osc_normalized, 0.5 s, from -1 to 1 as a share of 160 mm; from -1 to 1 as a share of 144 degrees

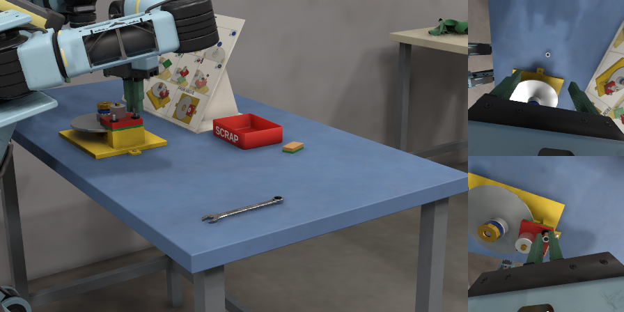R 395 -58 98, 1 1 -100, 51 -86 0, 12. L 379 182 134, 1 1 -100, 100 0 1, 95. Base. Camera -326 -1636 533, 50 81 -31, 84 -54 -2

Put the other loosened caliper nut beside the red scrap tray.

[0.146, -0.145, 0.214, 0.001, 0.005, -0.212, 1.00, 0.000, 0.000, 0.000, 0.000, 0.000, 0.000, -0.73, 0.000, 0.000, 0.000]
